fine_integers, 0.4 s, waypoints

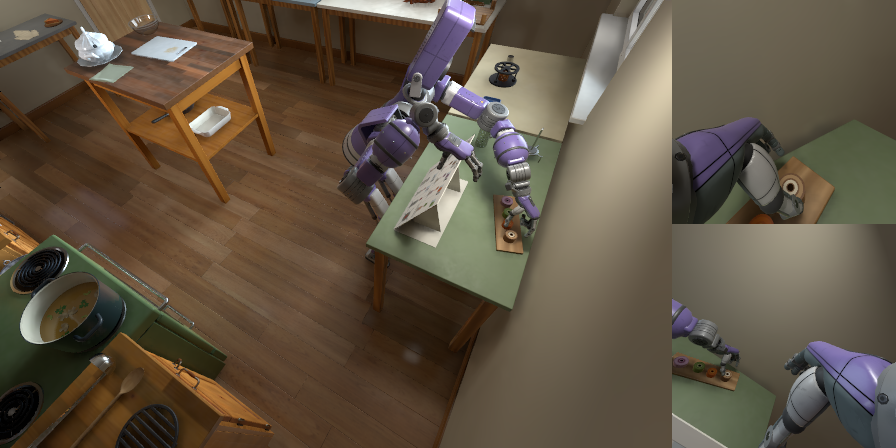R 359 -307 383, 17 0 -98, 98 0 17, 96, tips 15 -12 123, 21 106 124, 4 106 125, -13 107 122. L 622 -169 50, -9 -43 -90, -98 20 0, 43, tips 15 -7 125, 16 -86 125, 6 -44 75, -10 -40 66. Base. Camera 449 -1091 1119, -36 46 -81, 85 51 -8
35872,-30683,38336,21254,21341,1853,9600,1495,-1204,12306,2111,10565,12424,395,10632,12533,-1254,10668,12163,62203,-16853,4990,17511,-21315,4019,4261,1467,-743,12454,1552,-8637,12525,617,-4372,7451,-988,-4025,6602,0,0,0

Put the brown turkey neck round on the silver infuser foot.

35836,-30611,38326,21252,21337,1801,9600,1492,-1200,12307,2112,10562,12425,393,10631,12533,-1256,10666,12164,62419,-16662,4361,17583,-21318,4092,4281,1536,-796,12467,1554,-8652,12525,617,-4370,7412,-989,-3949,6607,-6,-17,-1
